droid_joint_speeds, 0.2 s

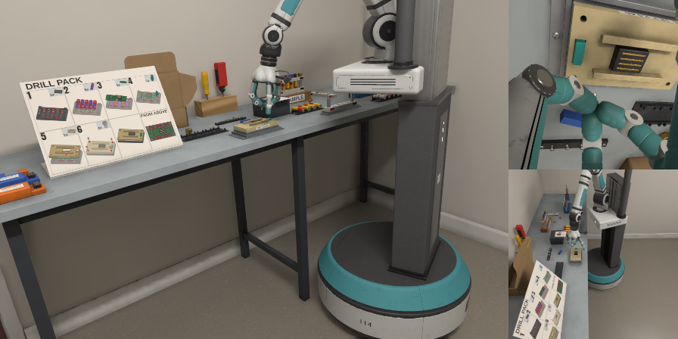R joints -36 16 130 0 22 10, 420 263 905, 17 12 -98, 87 44 21, 3, tips 0 -9 133, 94 -30 143, 6 8 133, -7 7 133, -94 -30 143. Torso joints 668. Base. Camera -376 1472 1183, 54 -77 -34, -83 -55 -8

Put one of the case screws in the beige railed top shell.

[-0.30, 0.13, -0.09, 0.02, 0.65, -0.51, 1.00, 0.000, -0.006, 0.002, 0.000, 0.000, 0.000, -0.006, -0.004, -0.007, 0.000, 0.000, 0.000, 0.000, 0.000, 0.000, 0.000, 0.000, 0.000, 0.00]
